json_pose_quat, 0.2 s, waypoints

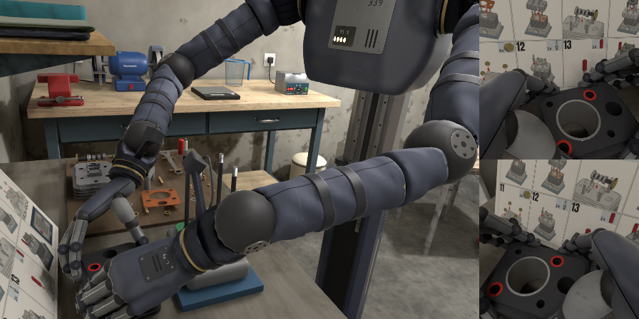R 649 -103 916, 15 59 -79, 97 -25 0, 94, tips 16 -9 124, 21 100 125, 4 101 125, -13 100 121, -28 93 107. L 663 -44 917, -16 -59 -79, -97 26 0, 95, tips 16 8 124, 21 -103 125, 4 -101 125, -13 -99 122, -28 -96 106. Base. Camera 895 335 1286, -72 -58 -36, -65 76 7
{"right": {"position": [0.649, -0.103, 0.916], "rotation": [0.199, -0.749, -0.579, -0.256], "gripper": 0.094, "thumb": [0.016, -0.009, 0.124], "index": [0.021, 0.100, 0.125], "middle": [0.004, 0.101, 0.125], "ring": [-0.013, 0.100, 0.121], "little": [-0.028, 0.093, 0.107]}, "left": {"position": [0.663, -0.044, 0.917], "rotation": [0.257, 0.577, -0.750, 0.198], "gripper": 0.095, "thumb": [0.016, 0.008, 0.124], "index": [0.021, -0.103, 0.125], "middle": [0.004, -0.101, 0.125], "ring": [-0.013, -0.099, 0.122], "little": [-0.028, -0.096, 0.106]}, "base": [0.000, 0.000, 0.000]}

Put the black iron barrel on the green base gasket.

{"right": {"position": [0.649, -0.102, 0.927], "rotation": [0.198, -0.750, -0.577, -0.256], "gripper": 0.079, "thumb": [0.016, 0.033, 0.126], "index": [0.021, 0.072, 0.126], "middle": [0.004, 0.086, 0.125], "ring": [-0.012, 0.093, 0.122]}, "left": {"position": [0.664, -0.045, 0.928], "rotation": [0.257, 0.578, -0.749, 0.197], "gripper": 0.080, "thumb": [0.016, -0.034, 0.126], "index": [0.020, -0.080, 0.129], "middle": [0.004, -0.086, 0.125], "ring": [-0.013, -0.093, 0.122], "little": [-0.028, -0.097, 0.106]}}
